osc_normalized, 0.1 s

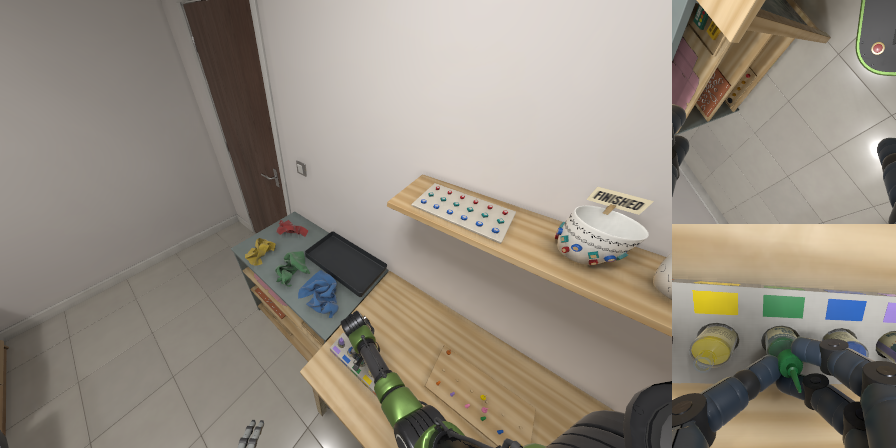R 445 -121 859, 6 7 -100, 56 82 10, 0, tips 0 -10 143, 12 13 146, -12 1 144. L 166 212 1011, 48 -5 -88, -87 8 -48, 126, tips 0 75 145, 12 -74 147, -12 -74 147. Base. Camera 116 -2 1845, 76 -3 -65, -4 -100 0

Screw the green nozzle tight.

[-0.007, 0.004, -0.002, 0.000, 0.000, -0.323, 1.00, 0.000, 0.000, 0.000, 0.000, 0.000, 0.000, 0.000, 0.000, 0.000, 0.000, 0.000, 0.000, 0.000, 0.000, 0.000, -1.00, 0.000, 0.000, 0.000, 0.000, 0.000, 0.000, 0.000, 0.000, 0.000, 0.000, 0.000, 0.000]
